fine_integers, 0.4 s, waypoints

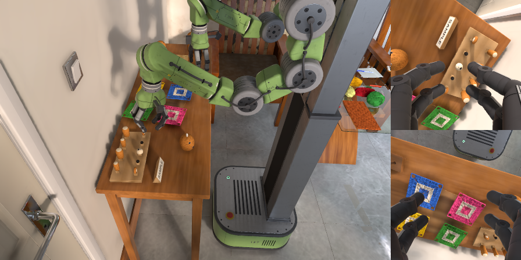R 346 -132 1029, 0 -1 -100, -30 95 0, 84, tips 18 -50 146, 18 50 147, -18 50 147, -18 -50 147. L 501 205 990, 13 8 -99, 87 46 15, 30, tips 18 23 147, 18 -23 147, -18 -23 147, -18 23 146. Base. Camera 320 893 1643, 2 -72 -70, -100 -5 2
34577,-13240,102870,4803,-31003,84,8351,1842,-4992,14647,1842,4959,14664,-1842,4960,14664,-1842,-4961,14664,50144,20513,98960,15790,26260,2023,2960,1842,2295,14685,1842,-2265,14655,-1842,-2266,14655,-1842,2288,14648,0,0,0

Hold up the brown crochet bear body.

35646,-4809,100485,11526,-29248,-5,8363,1842,-5039,14665,1842,4942,14649,-1842,4942,14649,-1842,-4943,14648,52739,23678,98559,9266,28659,2062,2999,1842,2303,14684,1842,-2300,14664,-1842,-2300,14664,-1842,2369,14661,-3,12,1
